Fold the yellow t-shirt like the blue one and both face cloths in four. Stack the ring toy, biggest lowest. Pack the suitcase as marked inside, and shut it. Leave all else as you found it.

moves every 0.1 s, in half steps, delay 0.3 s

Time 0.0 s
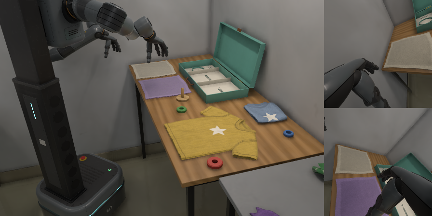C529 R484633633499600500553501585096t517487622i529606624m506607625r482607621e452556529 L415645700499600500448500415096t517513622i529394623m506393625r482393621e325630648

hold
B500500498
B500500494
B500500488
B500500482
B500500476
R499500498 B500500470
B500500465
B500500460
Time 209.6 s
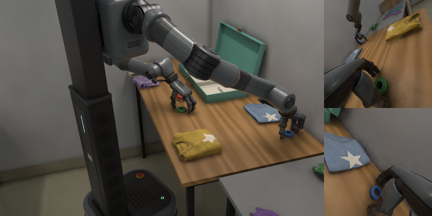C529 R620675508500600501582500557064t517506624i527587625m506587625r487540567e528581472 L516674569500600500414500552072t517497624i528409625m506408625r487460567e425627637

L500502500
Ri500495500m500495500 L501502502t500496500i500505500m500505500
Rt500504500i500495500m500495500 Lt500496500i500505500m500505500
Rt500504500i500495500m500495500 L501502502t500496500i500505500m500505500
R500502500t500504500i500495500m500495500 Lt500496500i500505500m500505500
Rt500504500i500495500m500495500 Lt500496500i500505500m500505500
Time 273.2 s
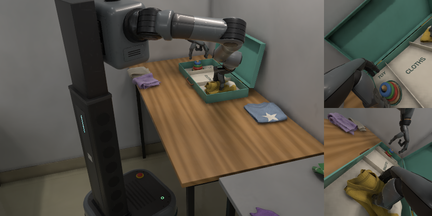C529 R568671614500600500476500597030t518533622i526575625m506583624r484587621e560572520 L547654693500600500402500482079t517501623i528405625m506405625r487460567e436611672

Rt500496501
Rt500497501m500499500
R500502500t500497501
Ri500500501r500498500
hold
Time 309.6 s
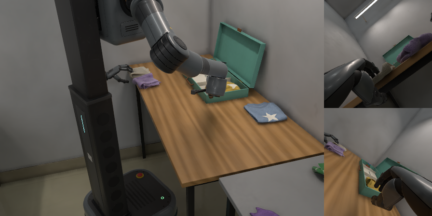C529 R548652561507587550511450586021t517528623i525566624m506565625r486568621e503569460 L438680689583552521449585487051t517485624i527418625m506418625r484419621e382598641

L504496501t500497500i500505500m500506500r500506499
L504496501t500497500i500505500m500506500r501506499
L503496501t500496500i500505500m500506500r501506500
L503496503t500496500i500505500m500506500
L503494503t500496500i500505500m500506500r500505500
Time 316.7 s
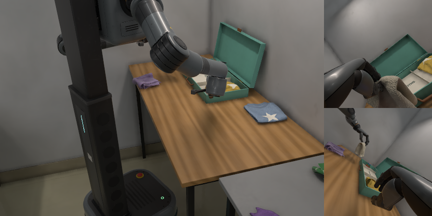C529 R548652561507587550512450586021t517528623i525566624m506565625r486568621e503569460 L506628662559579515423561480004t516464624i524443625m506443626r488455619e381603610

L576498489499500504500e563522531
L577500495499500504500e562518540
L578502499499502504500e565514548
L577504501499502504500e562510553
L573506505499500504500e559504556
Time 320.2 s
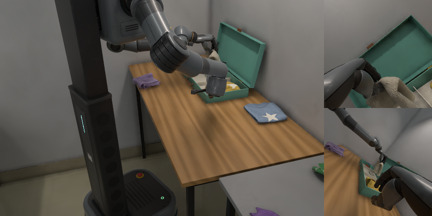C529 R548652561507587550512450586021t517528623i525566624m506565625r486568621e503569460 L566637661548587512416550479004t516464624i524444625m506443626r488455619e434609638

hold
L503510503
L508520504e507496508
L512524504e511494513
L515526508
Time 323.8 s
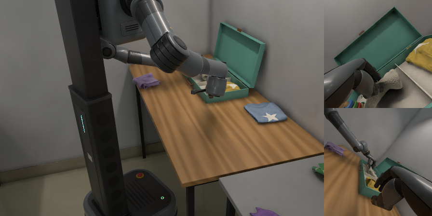C529 R548652561507587550512450586021t517528623i525566624m506565625r486568621e503569460 L550663658549587512416550479004t516464624i524444625m506443626r488455619e424614625

L484516497
L491510499
hold
hold
hold
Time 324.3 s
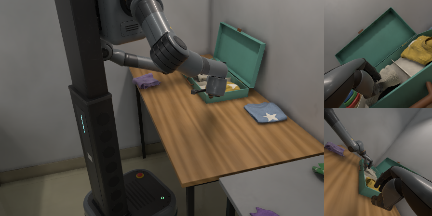C529 R548652561507587550511450586021t517528623i525566624m506565625r486568621e503569460 L544668656548587512416550479004t516464624i524444625m506443625r488455619e420614620

L500498500t505466484i498521491m500511495r500497501
Lt503488495i500503497m500497498r499487503
L497498499t501515500i502483500m500484499r497470503
L497498499t501524500i502481500m500479499r497469501
L497498499499500503500t501527500i502477499m500480500
L500498500t500517500i501487499m500489500r499490499
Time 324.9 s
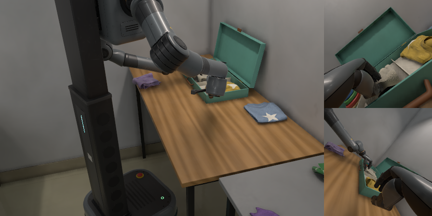C529 R548652561507587550512450586021t517528623i525566624m506565625r486568621e503569460 L543669656548587512416550479007t516464623i525441625m506440625r487447621e420614620

L494500500499500503500t501513499i501495500m500496500
Lt500510499
L494500500501500502500
L494500500
L494498500
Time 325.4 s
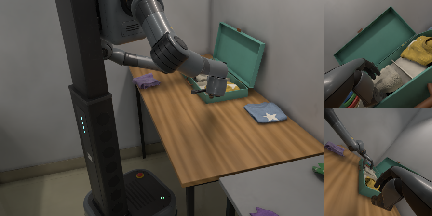C529 R548652561507587550512450586021t517528623i525566624m506565625r486568621e503569460 L544668656547588511415548479051t517486623i527418625m506418625r484419621e419614623

hold
hold
Lt500503500
Lt500502501
Lt500501501
Lt500499501
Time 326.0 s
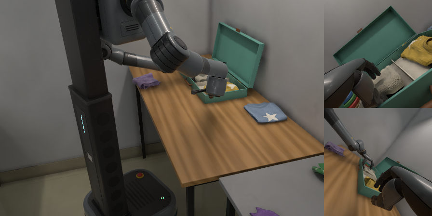C529 R548652561507587550512450586021t517528623i525566624m506565625r486568621e503569460 L543667656546588512415548479056t517491623i527419625m506418625r484419621e418614623

L498500501498500501500t500498500
L500498500t500498500
L500486500501500502500t500497500
L497474499
L493464498
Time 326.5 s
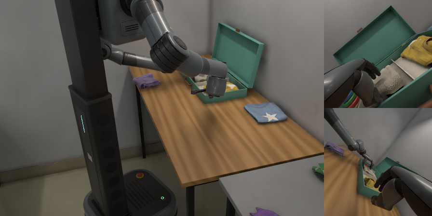C529 R548652561507587550511450586021t517528623i525566624m506565625r486568621e503569460 L543667656546588511414547478055t517490624i527419625m506418625r484419621e418614624

L489460498
L488458496499500498500
L486460496501500496500
L486466496503500495500
L489472498503500495500
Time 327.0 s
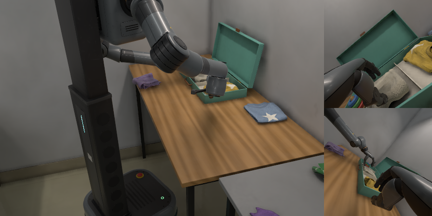C529 R548652561507587550511450586021t517528623i525566624m506565625r486568621e503569460 L541659656545588512414547478053t517488624i527419625m506418625r484419621e414613628

L494484500
hold
L500500500
hold
L496498499t500503500i500496500m500497500r500497500
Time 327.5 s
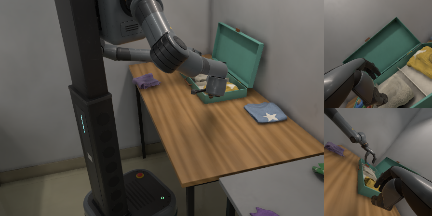C529 R548652561507587550512450586021t517528623i525566624m506565625r486568621e503569460 L538652655548587513416550479053t517488624i527419625m506418625r484419621e409613628

L478494499499500498500t500506500i501493500m500494500r499493500
L459492497501498496500
L444492496502496493500
L437492496502496493500r500499500
L431492496502496493500
L425492496502494493500
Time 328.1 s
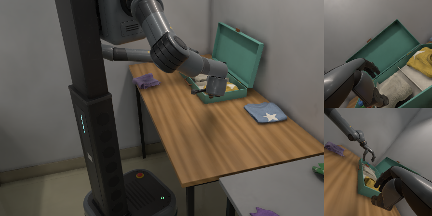C529 R548652561507587550512450586021t517528623i525566624m506565625r486568621e503569460 L533651655550586513417552478064t517493624i527413625m506413625r484412621e404612626

L420494493502494493500
L415496493504494492500
L413498492503494490500
L410500490503494490500
L406504492503492490500
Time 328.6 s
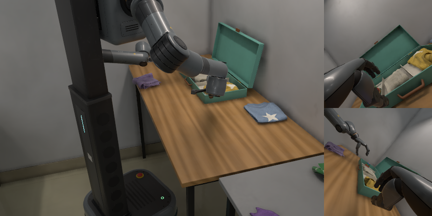C529 R548652561507587550511450586021t517528623i525566624m506565625r486568621e503569460 L512648653555582517422558476065t517494624i527412625m506413625r484412621e388607612

L404508492504492488500
L404512490504492488500e487452418
L404516490505490490500e491454429
L409518488505490490500e483458455
L416520488505492490500e472464480
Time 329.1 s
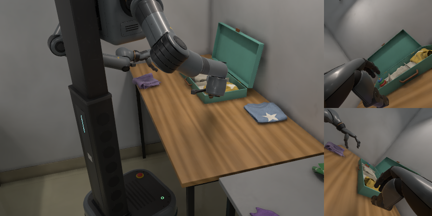C529 R548652561507587550512450586021t517528623i525566624m506565625r486568621e503569460 L487649651562575524430566473065t517494624i527412625m506413625r484412621e376596590

L424522488503492490500e473470494
L432526487503492490500e476478504
L442532486504494488500e482490515
L451538487508496485500e487504523
L462542488508496487500e493514530
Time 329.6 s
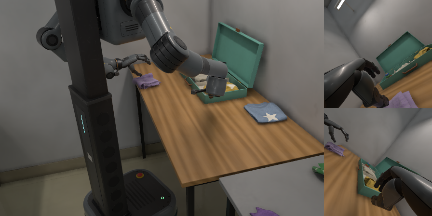C529 R548652561507587550511450586021t517528623i525566624m506565625r486568621e503569460 L464653648566568532439573471065t517494624i527412625m506413625r484412621e371585579

L471542491507496489500e498518530
L482526496e500512519
L495508497499498498500e500504506
hold
hold
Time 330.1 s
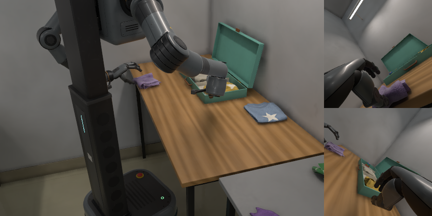C529 R548652561507587550511450586021t517528623i525566624m506565625r486568621e503569460 L453663646572557539449582473065t517494624i527412625m506413625r484412621e368586586

L500512500502500499500
L501524502501500497500
L501532502501502496500
L500538500503502495500
L500542500503500495500
